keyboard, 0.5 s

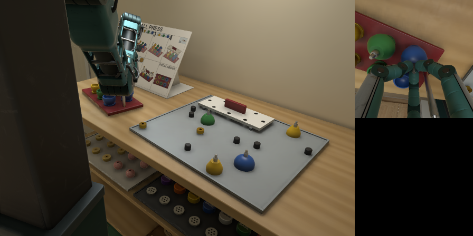R -191 377 998, -1 100 -1, 50 0 -86, 6, tips 0 -11 152, 10 6 152, -10 6 152. Base. Camera 468, 2 47 88, 100 -3 0

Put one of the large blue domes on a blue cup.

> z9 thumb 0 -21 9 index 21 14 10 middle -24 14 13
